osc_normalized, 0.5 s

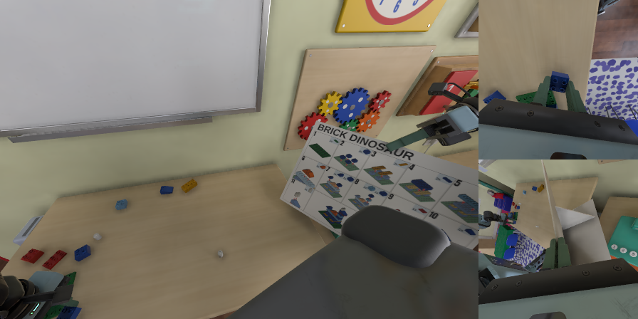R 288 -553 320, 43 59 -68, 32 -81 -49, 3. L 413 298 47, -1 0 -100, -86 52 1, 30. Base. Camera 179 -40 564, 67 -36 -65, -47 -88 0

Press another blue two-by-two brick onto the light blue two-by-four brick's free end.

[0.000, 0.000, 0.000, 0.000, 0.000, 0.000, 1.00, 0.226, 0.217, 0.401, -0.004, -0.005, 0.368, 1.00, 0.000, 0.000, 0.000]
